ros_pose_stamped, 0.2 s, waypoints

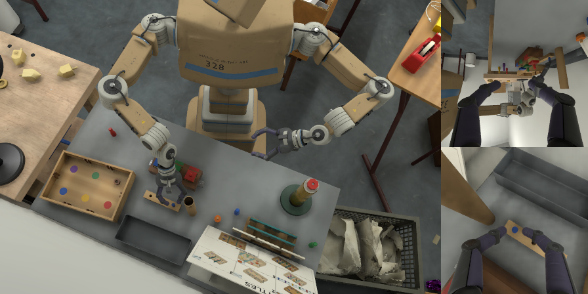R 591 -193 859, 55 9 -83, 18 -98 0, 27, tips 0 -22 146, 0 21 147. L 394 100 981, -1 -86 -52, 100 -1 0, 48, tips 0 32 146, 0 -32 146. Base. Camera 845 -23 2100, -36 0 -93, -5 100 2
right_pose: {position: {x: 0.5909, y: -0.1930, z: 0.8590}, orientation: {x: -0.953, y: -0.085, z: -0.291, w: 0.023}}
right_gripper: {position: 0.0266}
right_thumb: {thumb_x: 0.0000, thumb_y: -0.0218, thumb_z: 0.1461}
right_index: {index_x: 0.0000, index_y: 0.0214, index_z: 0.1468}
left_pose: {position: {x: 0.3937, y: 0.0996, z: 0.9811}, orientation: {x: 0.617, y: 0.614, z: -0.349, w: 0.346}}
left_gripper: {position: 0.0479}
left_thumb: {thumb_x: 0.0000, thumb_y: 0.0324, thumb_z: 0.1457}
left_index: {index_x: 0.0000, index_y: -0.0321, index_z: 0.1462}
base: {forward: 0.0000, left: 0.0000, turn_left: 0.000}

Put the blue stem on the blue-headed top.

right_pose: {position: {x: 0.5938, y: -0.1926, z: 0.8435}, orientation: {x: -0.952, y: -0.085, z: -0.292, w: 0.024}}
right_thumb: {thumb_x: 0.0000, thumb_y: -0.0216, thumb_z: 0.1461}
right_index: {index_x: 0.0000, index_y: 0.0218, index_z: 0.1469}
left_pose: {position: {x: 0.3940, y: 0.0997, z: 0.9811}, orientation: {x: 0.617, y: 0.614, z: -0.349, w: 0.346}}
left_gripper: {position: 0.0482}
left_thumb: {thumb_x: 0.0000, thumb_y: 0.0331, thumb_z: 0.1458}
left_index: {index_x: 0.0000, index_y: -0.0324, index_z: 0.1462}
